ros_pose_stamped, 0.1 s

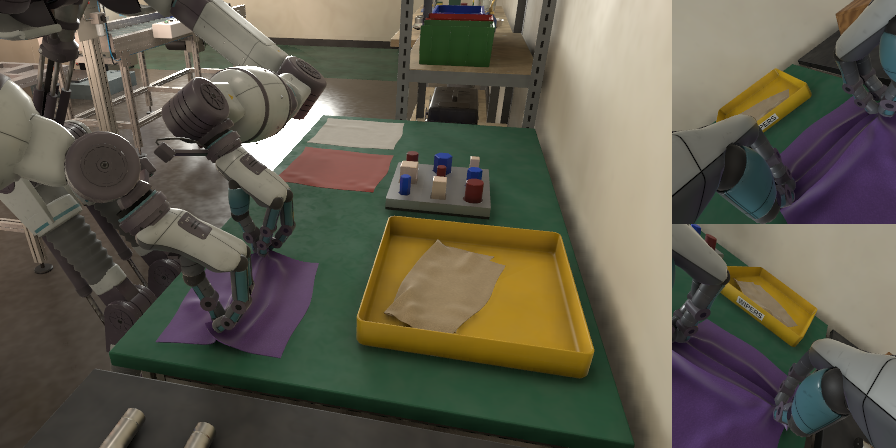R 543 -488 845, 0 0 -100, 99 11 0, 0, tips 24 54 152, 30 71 153, 5 61 155. L 539 -296 845, 2 -1 -100, -99 11 -2, 0, tips 21 -46 152, 29 -57 153, 6 -59 153. Base. Camera 840 -1034 1303, -20 86 -47, 97 23 0
right_pose: {position: {x: 0.5425, y: -0.4878, z: 0.8449}, orientation: {x: 0.668, y: 0.745, z: 0.002, w: 0.000}}
right_gripper: {position: 0.0000}
right_thumb: {thumb_x: 0.0238, thumb_y: 0.0537, thumb_z: 0.1523}
right_index: {index_x: 0.0298, index_y: 0.0705, index_z: 0.1529}
right_middle: {middle_x: 0.0051, middle_y: 0.0609, middle_z: 0.1547}
left_pose: {position: {x: 0.5389, y: -0.2965, z: 0.8452}, orientation: {x: -0.668, y: 0.744, z: -0.007, w: 0.004}}
left_gripper: {position: 0.0000}
left_thumb: {thumb_x: 0.0213, thumb_y: -0.0462, thumb_z: 0.1517}
left_index: {index_x: 0.0293, index_y: -0.0573, index_z: 0.1531}
left_middle: {middle_x: 0.0057, middle_y: -0.0586, middle_z: 0.1533}
base: {forward: 0.0000, left: 0.0000, turn_left: 0.000}

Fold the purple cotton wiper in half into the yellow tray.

right_pose: {position: {x: 0.5428, y: -0.4888, z: 0.8479}, orientation: {x: 0.668, y: 0.745, z: 0.002, w: 0.000}}
right_thumb: {thumb_x: 0.0268, thumb_y: 0.0870, thumb_z: 0.1354}
right_index: {index_x: 0.0288, index_y: 0.0520, index_z: 0.1445}
right_middle: {middle_x: 0.0073, middle_y: 0.0478, middle_z: 0.1471}
left_pose: {position: {x: 0.5389, y: -0.2964, z: 0.8482}, orientation: {x: -0.668, y: 0.744, z: -0.007, w: 0.005}}
left_thumb: {thumb_x: 0.0264, thumb_y: -0.0799, thumb_z: 0.1365}
left_index: {index_x: 0.0282, index_y: -0.0361, index_z: 0.1420}
left_middle: {middle_x: 0.0069, middle_y: -0.0481, middle_z: 0.1473}
